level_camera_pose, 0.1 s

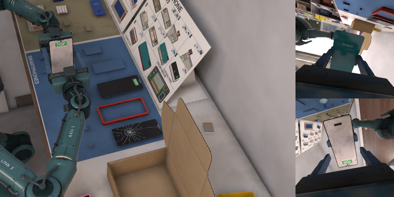R -200 942 984, -35 0 94, -94 -2 -35, 92. L -213 976 1019, 34 0 -94, 94 3 34, 75. Base. Camera 1151, 6 75 66, 100 -8 0
R450735496465500594406498465092 L447744505534500406594503534075 B500500500

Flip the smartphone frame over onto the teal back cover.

R449736500466501594406497466092 L447744505534500406594503534069
